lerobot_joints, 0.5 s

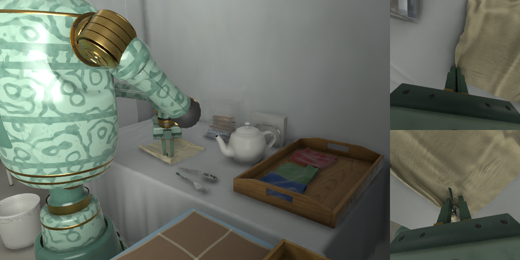R joints 51 5 -74 76 76 -103 46, 427 15 16, 1 3 -100, 78 -63 -1, 17. L joints 56 25 -70 69 69 -75 -25, 576 159 24, 28 -9 -96, -96 -1 -28, 2. Torso joints 347. Base. Camera -332 -884 495, 68 66 -31, 69 -72 -5
{"right_j1.pos": 50.7, "right_j2.pos": 5.4, "right_j3.pos": -73.8, "right_j4.pos": 76.1, "right_j5.pos": 76.0, "right_j6.pos": -103.3, "right_j7.pos": 46.2, "right_grip.pos": 15, "left_j1.pos": 56.5, "left_j2.pos": 24.5, "left_j3.pos": -70.0, "left_j4.pos": 69.5, "left_j5.pos": 69.0, "left_j6.pos": -74.6, "left_j7.pos": -24.7, "left_grip.pos": 2, "t1.pos": 347.4, "forward.pos": 0.0, "left.pos": 0.0, "turn_left.pos": 0.0}

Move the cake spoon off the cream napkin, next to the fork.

{"right_j1.pos": 50.9, "right_j2.pos": 5.2, "right_j3.pos": -73.9, "right_j4.pos": 77.1, "right_j5.pos": 76.5, "right_j6.pos": -104.4, "right_j7.pos": 47.6, "right_grip.pos": 15, "left_j1.pos": 56.4, "left_j2.pos": 24.6, "left_j3.pos": -70.0, "left_j4.pos": 69.5, "left_j5.pos": 69.0, "left_j6.pos": -74.5, "left_j7.pos": -24.7, "left_grip.pos": 3, "t1.pos": 347.5, "forward.pos": 0.0, "left.pos": 0.0, "turn_left.pos": 0.0}
